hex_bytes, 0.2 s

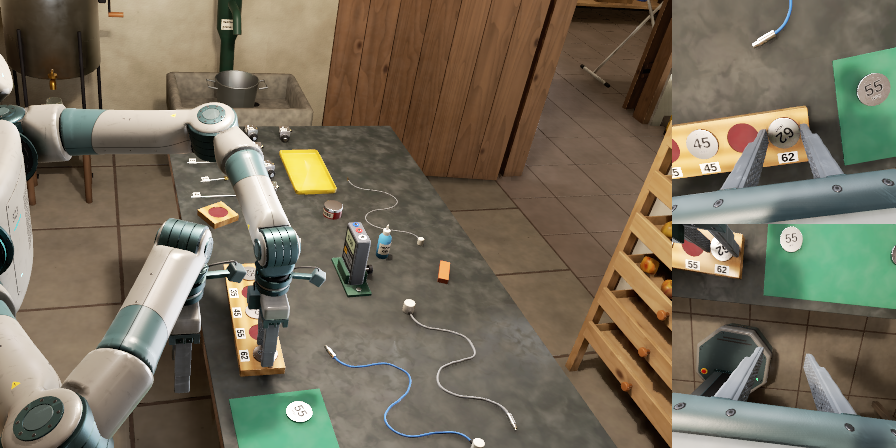R -140 912 874, 0 100 0, 23 0 -97, 64. L -3 1042 1072, 0 100 0, 22 0 -98, 51. Camera 1072, 8 56 83, 99 -13 0

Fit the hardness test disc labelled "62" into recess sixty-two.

800800800800800800800800800800800800800731
